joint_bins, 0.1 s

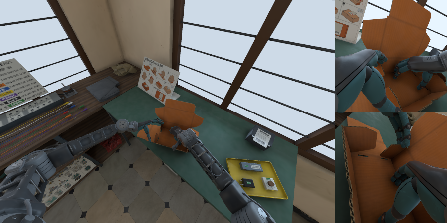R joints 52 0 -72 64 40 -50 4, 575 149 16, 10 -5 -99, 56 83 1, 84, tips 14 -4 124, 21 96 125, 4 93 125, -13 95 122. L joints 10 60 -30 96 116 -30 -1, 527 261 80, -1 -82 -58, -100 3 -2, 96, tips 15 30 112, 21 -123 113, 6 -125 113, -13 -126 110. Torso joints 385. Base. Camera 230 36 726, 58 29 -76, 45 -89 0

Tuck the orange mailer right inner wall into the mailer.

128 128 128 128 128 128 128 181 128 128 128 128 128 128 128 128 128 128 128 128 118 118 139 125 136 127 102 255 128 128 128 128 128 128 127 129 128 128 129 128 128 128 128 128
